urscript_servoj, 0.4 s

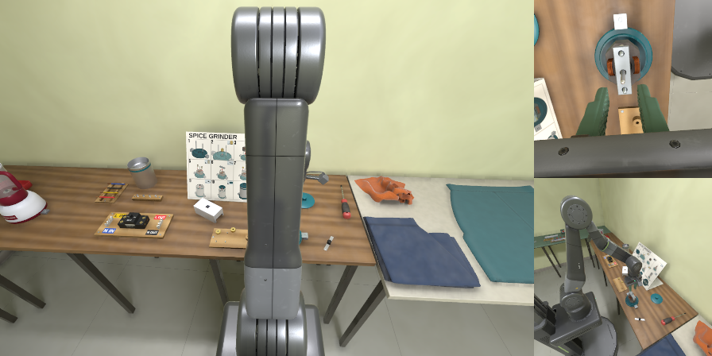R joints -1 27 107 1 46 -90, 439 -59 165, 1 1 -100, -100 1 -1, 30. Torso joints 487. Base. Camera -84 3 738, 76 3 -64, 4 -100 0
servoj([-0.0117, 0.4677, 1.8622, 0.0128, 0.8010, -1.5629])
rq_move(186)
set_torso([0.487])
set_base([0.000, 0.000, 0.0000])

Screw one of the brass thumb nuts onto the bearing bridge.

servoj([-0.0124, 0.4571, 1.8585, 0.0129, 0.8163, -1.5621])
